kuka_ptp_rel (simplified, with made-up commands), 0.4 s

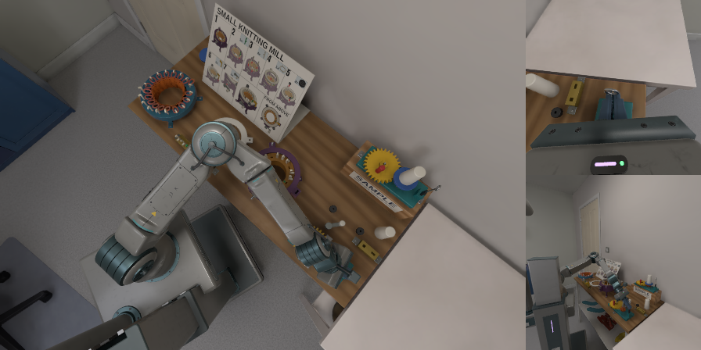R joints 69 67 -74 111 -76 -31 -44, -302 -492 89, -60 -33 -73, -49 87 0, 2. Torso joints 483. Base. Camera -108 -324 937, 24 -12 -96, -51 -86 -2

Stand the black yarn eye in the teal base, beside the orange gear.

PTP_REL {A1 0.35, A2 0.90, A3 0.79, A4 -0.08, A5 1.82, A6 0.18, A7 -1.03}
GRIP(0.0)
